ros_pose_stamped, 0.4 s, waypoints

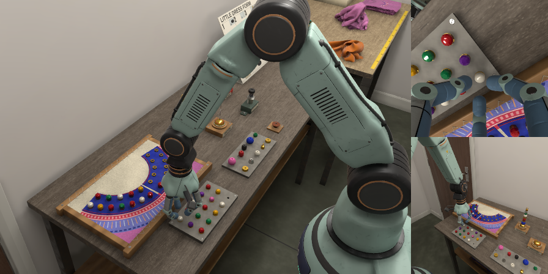R 398 -45 852, -1 0 -100, 100 2 -1, 22, tips 0 -19 147, 16 9 146, -16 9 146. Base. Camera 244 612 1646, 11 -77 -62, -98 -18 5
pose: {position: {x: 0.3985, y: -0.0455, z: 0.8521}, orientation: {x: -0.699, y: -0.715, z: 0.002, w: 0.004}}
gripper: {position: 0.0219}
thumb: {thumb_x: 0.0000, thumb_y: -0.0192, thumb_z: 0.1469}
index: {index_x: 0.0164, index_y: 0.0092, index_z: 0.1463}
middle: {middle_x: -0.0164, middle_y: 0.0094, middle_z: 0.1465}
base: {forward: 0.0000, left: 0.0000, turn_left: 0.000}

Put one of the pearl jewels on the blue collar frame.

pose: {position: {x: 0.3987, y: -0.0448, z: 0.8205}, orientation: {x: -0.699, y: -0.715, z: 0.002, w: 0.005}}
gripper: {position: 0.0218}
index: {index_x: 0.0163, index_y: 0.0093, index_z: 0.1461}
middle: {middle_x: -0.0164, middle_y: 0.0100, middle_z: 0.1463}
base: {forward: -0.0002, left: -0.0001, turn_left: 0.000}
